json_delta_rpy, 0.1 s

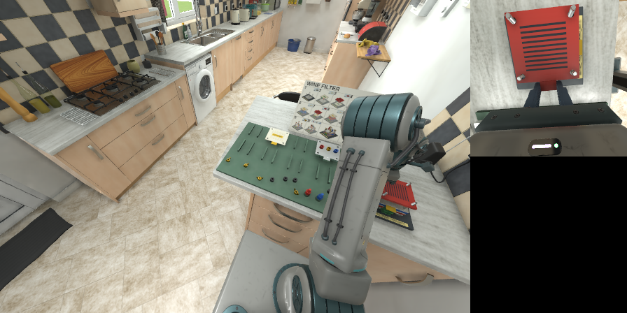R 551 -206 96, 0 -18 -98, -100 2 -1, 31. Base. Camera -6 183 669, 59 27 -76, 42 -91 0

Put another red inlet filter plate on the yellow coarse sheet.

{"arm": {"position": {"x": -0.3, "y": -0.3, "z": -6.6}, "grip": 0.13}}
